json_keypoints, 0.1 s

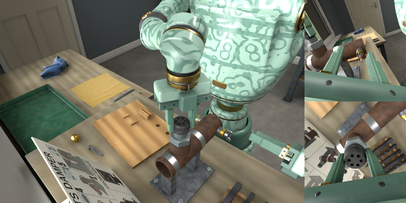R 532 88 241, 0 0 -100, -83 56 0, 41. L 392 230 175, -5 -100 0, -83 4 -55, 47. Base. Camera 847 306 609, -56 -55 -62, -67 74 -5
{"right": {"points": [531.7, 88.0, 360.7, 557.5, 71.2, 240.7, 506.8, 105.5, 240.6]}, "left": {"points": [398.5, 349.7, 174.6, 364.6, 231.2, 156.7, 420.1, 228.5, 193.6]}, "base": [0.0, 0.0, 0.000]}

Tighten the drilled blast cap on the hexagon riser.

{"right": {"points": [532.2, 88.4, 360.1, 546.8, 67.1, 240.2, 518.5, 109.9, 240.1]}, "left": {"points": [398.5, 349.7, 174.5, 364.4, 231.2, 156.5, 420.3, 228.5, 193.7]}, "base": [0.0, 0.1, 0.000]}
